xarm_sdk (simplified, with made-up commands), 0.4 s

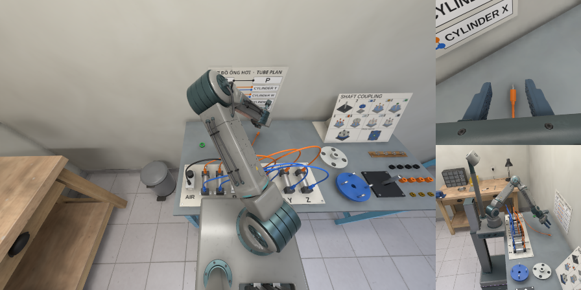R 618 -109 130, 59 -31 -75, -46 -89 0, 46. Base. Head 0 54. Camera -4 151 759, 58 0 -81, 0 -100 0
arm.set_servo_cartesian([618.4, -109.4, 129.7, 179.7, -41.6, -27.0])
arm.set_gripper_position(358)
base.move(0.0, 0.0, 0.0)
head.move(0.0, 54.4)

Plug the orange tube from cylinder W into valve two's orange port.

arm.set_servo_cartesian([625.4, -117.2, 64.4, 180.3, -45.4, -31.8])
